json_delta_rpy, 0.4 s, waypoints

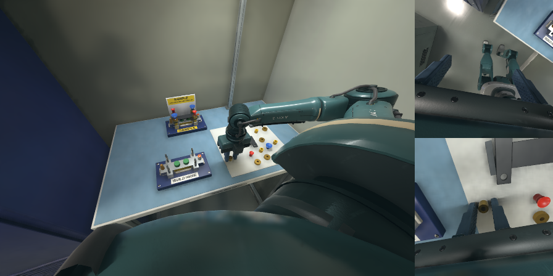R 324 -318 16, 0 0 -100, -29 -96 0, 26. L 300 217 337, 0 0 -100, 0 -100 0, 110. Base. Head -34 46. Camera 96 -46 478, 58 -40 -71, -57 -82 0

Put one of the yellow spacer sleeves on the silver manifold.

{"right": {"position": {"x": -0.1, "y": 0.1, "z": 0.2}, "grip": 0.00}, "head": {"pan": 0.1, "tilt": -0.1}}
